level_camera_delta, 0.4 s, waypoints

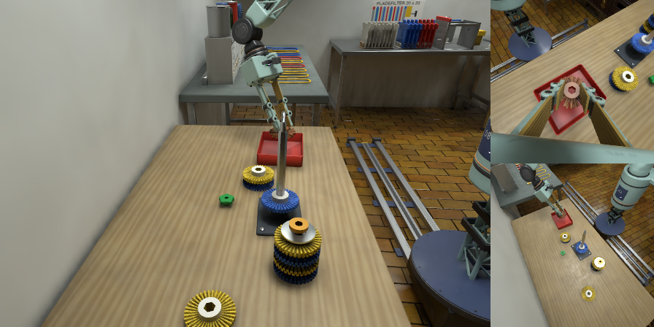R 124 437 1079, 35 85 -39, -75 0 -66, 40. Camera 561, -1 49 87, 100 2 0

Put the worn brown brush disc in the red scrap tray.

R499513501500500500487
